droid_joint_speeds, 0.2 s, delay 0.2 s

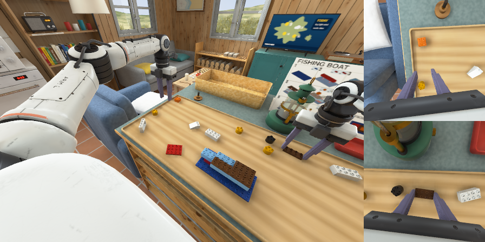R joints 98 9 -112 41 -71 80 38, 640 -142 25, 5 -1 -100, -14 -99 0, 61. L joints 105 45 -109 44 103 -92 1, 572 484 88, 0 0 -100, 7 -100 0, 45. Torso joints 274. Base. Camera 138 50 431, 61 45 -65, 59 -80 0

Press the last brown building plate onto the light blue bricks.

[0.07, 0.01, 0.02, 0.03, 0.01, 0.05, 0.02, 0.68, 0.00, 0.01, 0.00, 0.01, 0.00, 0.00, 0.00, 0.64, 0.000, 0.000, 0.000, 0.00]
